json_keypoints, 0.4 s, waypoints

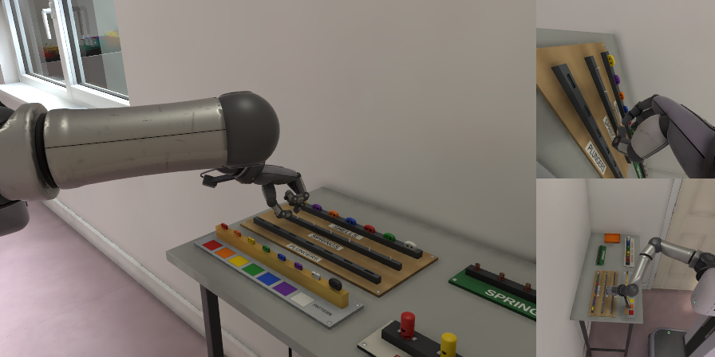R 555 -85 834, 12 -46 -88, 99 5 11, 0, tips 15 31 91, 15 49 92, 5 36 62, -8 34 55. Base. Camera 8 -771 1265, 54 75 -38, 80 -60 -5
{"arm": {"points": [540.2, -29.8, 939.3, 544.7, -85.5, 832.7, 564.6, -84.5, 834.9], "thumb": [14.7, 30.5, 90.7], "index": [15.4, 48.7, 91.9], "middle": [5.0, 36.4, 61.8], "ring": [-8.3, 33.8, 55.2]}, "base": [0.0, 0.0, 0.000]}

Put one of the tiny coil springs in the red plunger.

{"arm": {"points": [572.8, 69.3, 914.6, 580.1, -13.1, 827.2, 599.9, -11.0, 829.1], "thumb": [14.6, 30.0, 90.6], "index": [15.4, 47.9, 92.1], "middle": [4.7, 36.6, 61.5], "ring": [-8.3, 33.8, 55.3]}, "base": [-0.1, -0.1, 0.000]}
